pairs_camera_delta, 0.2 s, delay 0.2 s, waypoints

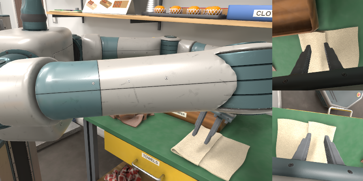R 236 165 755, -21 85 49, -73 -47 50, 38. L 368 114 895, -21 84 50, 72 48 -50, 38. Base. Camera 529, 3 -93 -36

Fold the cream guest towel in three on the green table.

R: position x=+6 y=-10 z=-8 rotation rx=-3.7 ry=+1.6 rz=-4.2 | L: position x=+2 y=-10 z=-8 rotation rx=-4.1 ry=+1.4 rz=-3.9 | base forward=+0 left=+0 turn_left=+0.0
